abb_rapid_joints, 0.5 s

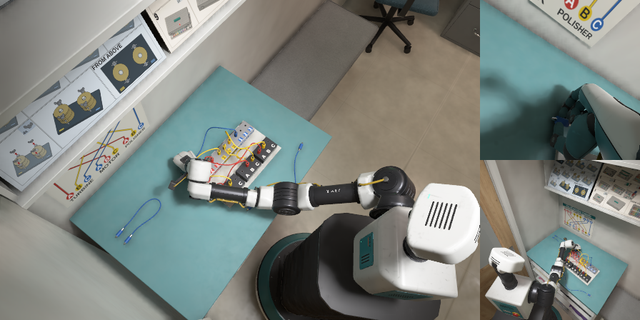R joints 51 -3 46 -29 -69 49, 679 -273 -2, 0 0 -100, 73 -68 0, 2, tips 18 34 106, 18 58 108, 7 44 66, -10 41 59, -21 40 53. Torso joints 340. Base. Camera 448 212 1272, 1 -41 -91, -99 -15 5
MoveAbsJ [50.7,-2.6,46.3,-28.8,-69.0,48.6], vmax, fine, tool0;
g_MoveTo 1.9;
Set_thumb [17.8,33.9,106.0];
Set_index [18.3,57.6,107.9];
Set_middle [6.6,44.0,66.3];
Set_ring [-9.8,40.7,59.4];
Set_little [-21.3,40.4,53.5];
Set_torso [339.6];
Set_base [0.0,0.0,0.0];

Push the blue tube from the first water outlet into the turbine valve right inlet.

MoveAbsJ [56.6,0.8,36.8,-20.0,-59.2,37.7], vmax, fine, tool0;
g_MoveTo 0.0;
Set_thumb [17.3,35.3,105.2];
Set_index [18.6,54.0,106.2];
Set_middle [6.6,44.5,66.3];
Set_ring [-9.9,41.0,59.4];
Set_little [-20.9,40.1,53.6];
Set_base [0.1,0.0,0.0];
